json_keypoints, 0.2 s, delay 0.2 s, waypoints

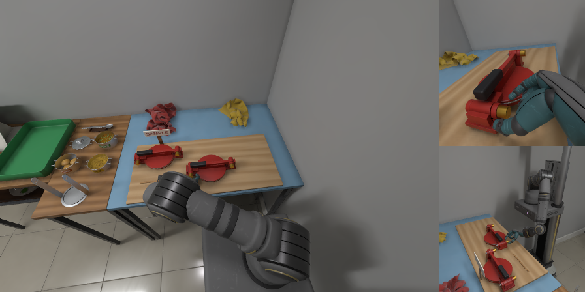R 422 230 51, 82 -2 -57, -3 -100 0, 25, tips 13 13 104, 13 65 105, 5 36 62. Base. Camera 14 151 777, 61 -8 -79, -13 -99 0
{"arm": {"points": [323.2, 232.4, 120.0, 422.3, 252.3, 51.5, 421.0, 207.3, 51.4], "thumb": [12.6, 13.0, 104.4], "index": [12.5, 65.3, 105.4], "middle": [4.8, 36.1, 62.0]}, "base": [0.0, 0.0, 0.000]}

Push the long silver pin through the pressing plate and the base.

{"arm": {"points": [293.4, 236.2, 199.9, 392.6, 256.0, 131.5, 391.3, 211.1, 131.4], "thumb": [11.1, 13.7, 104.4], "index": [12.2, 65.0, 105.3], "middle": [4.8, 36.1, 62.1]}, "base": [0.1, 0.0, 0.000]}
